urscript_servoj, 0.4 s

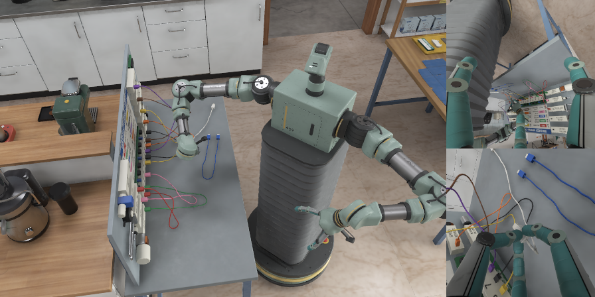R joints 69 68 -98 111 133 -145 65, 266 -489 140, -51 -47 -72, 56 46 -69, 6, tips 0 -5 142, 13 4 145, -14 4 145. L joints 96 71 -97 122 -88 76 52, 383 230 286, -2 -53 -85, 88 39 -27, 142, tips 0 82 147, 71 -41 147, -71 -41 147. Torso joints 482. Base. Camera 1109 422 1491, -52 -43 -74, -61 80 -4
servoj([1.2093, 1.1950, -1.7152, 1.9441, 2.3212, -2.5274, 1.1292]) # right
rq_move(245) # right
set_thumb([0.000, -0.005, 0.142]) # right
set_index([0.013, 0.004, 0.145]) # right
set_middle([-0.014, 0.004, 0.145]) # right
servoj([1.6780, 1.2403, -1.7008, 2.1339, -1.5297, 1.3220, 0.9060]) # left
rq_move(0) # left
set_thumb([0.000, 0.082, 0.147]) # left
set_index([0.071, -0.041, 0.147]) # left
set_middle([-0.071, -0.041, 0.147]) # left
set_torso([0.482])
set_base([0.000, 0.000, 0.0000])

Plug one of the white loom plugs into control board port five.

servoj([1.1353, 1.1563, -1.6580, 1.9682, 2.1155, -2.5998, 0.9088]) # right
rq_move(222) # right
set_thumb([0.000, -0.004, 0.142]) # right
set_index([-0.024, -0.003, 0.116]) # right
set_middle([0.023, -0.003, 0.116]) # right
